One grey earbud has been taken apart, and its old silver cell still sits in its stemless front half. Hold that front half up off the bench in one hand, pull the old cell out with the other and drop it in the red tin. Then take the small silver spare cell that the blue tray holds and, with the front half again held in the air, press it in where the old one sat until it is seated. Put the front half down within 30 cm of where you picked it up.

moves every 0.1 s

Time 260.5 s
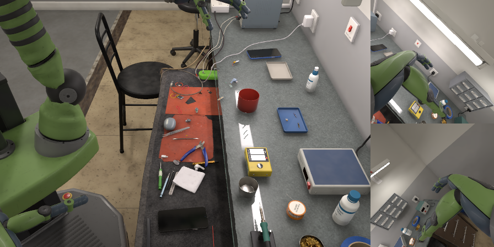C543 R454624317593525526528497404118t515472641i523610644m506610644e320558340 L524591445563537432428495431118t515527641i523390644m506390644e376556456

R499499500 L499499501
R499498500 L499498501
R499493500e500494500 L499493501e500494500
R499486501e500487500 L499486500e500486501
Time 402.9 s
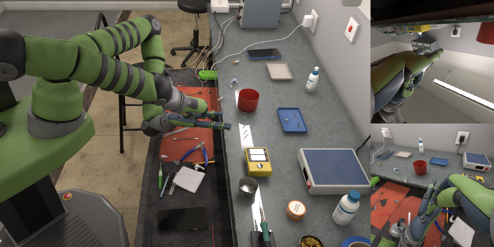C543 R502683456493588547600507502006t517526646i516561644m505534584e406584391 L512665462547413519434480572054t578397600i537334608m506321613e461642537

L499498500
Rt498495499i499499500
Rt498495500
hold
Rt498495500
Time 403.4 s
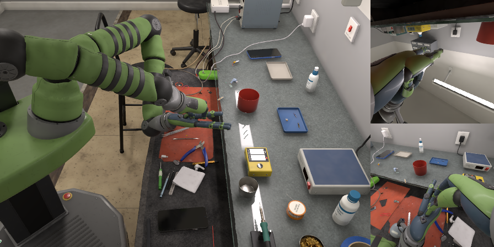C543 R502683456493588547600507502008t516524647i515560644m505534584e406584391 L512665462547413519434480572054t578397600i537334608m506321613e461643537

Rt498496500
R498500499500501499500t499499500i500498500m501500500
R497500500499504496500t499504500i500497499m501500499
R496499501499507493500t500501500i500498500m501500500
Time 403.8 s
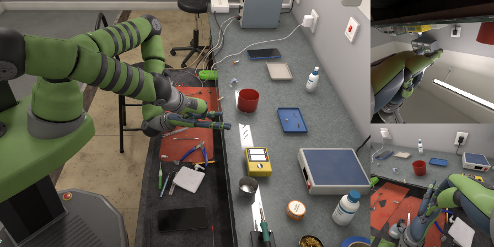C543 R502683456494588547600506501008t516523647i515559644m506534584e406584391 L512665462547414519434480572054t578397600i537334608m506321613e461643537

R495499501498509491500t500503500i500497499
R495500501498509490500t499499500i499499501
R496500500i499500500m500501501
R497500499499504495500
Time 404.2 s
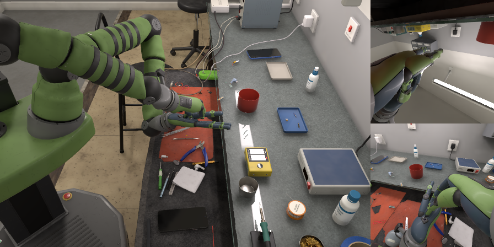C543 R502683456506589545600497492006t516524647i515558644m507534584e401580398 L512665462546413519434480572054t578397600i537334608m506321613e461643537

hold
Rt498499499
hold
Rt497498499
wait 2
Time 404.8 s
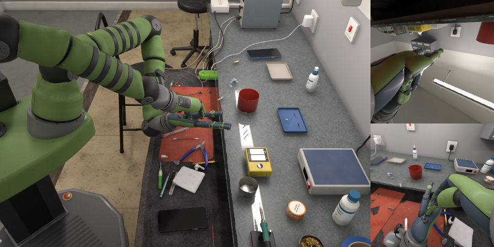C543 R501683456509589545599495491006t516525646i515558644m506534585e401579400 L512665462546413519434481572054t578397600i537334608m506321613e461643536

R500500499499499498500
R501500499499498496500t497496499m499501501
R500500499498496493500
R499501498498495492500t497496499i501500500
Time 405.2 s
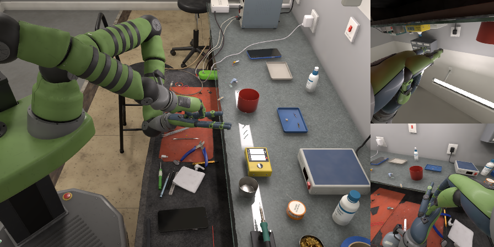C543 R502683456511589544599491493007t516524646i515558644m506535585e401579399 L512665462546413519433481572054t578397600i537334608m506321613e461643536

R499501498498496493500t497496499
Rm500501501
Ri499500500
Rt495497499
Rt495497500m501499500
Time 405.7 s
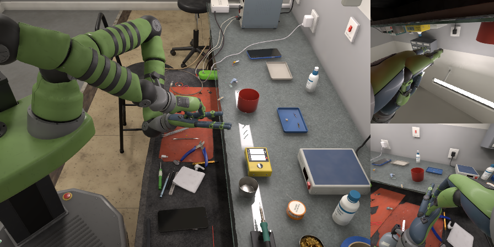C543 R502683456514589543599486496008t516524647i515559644m506535586e401579397 L512665462545413519433481572054t578397600i537334608m506321613e462643536

hold
R499501499500500500500
R500500499500499503500m500500501
R501499499501497507500t495499499
R502500499502495512500
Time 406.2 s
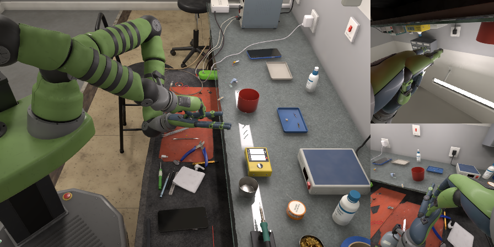C543 R502682456510589544599490497009t515522647i515559644m506534586e402580397 L512665462546413519433481572054t578397600i537334608m506321613e461643536

R503500498503493516500t495500499
R504501498503493518500m500500501
R504500497503493518500
R503500497503494515500
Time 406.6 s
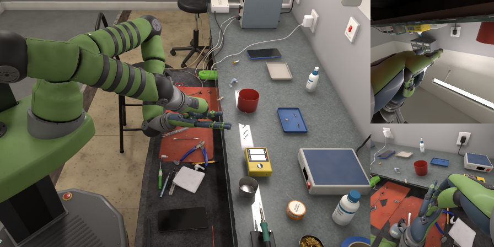C543 R502683456491588547600508504008t514524646i515559644m506534586e407585391 L512665462546413519433481572054t578397600i537334608m506321613e461643536

R502500497502496510500t497499499 Lt501501500
hold
R499500498i500499500
R499500498500499501500
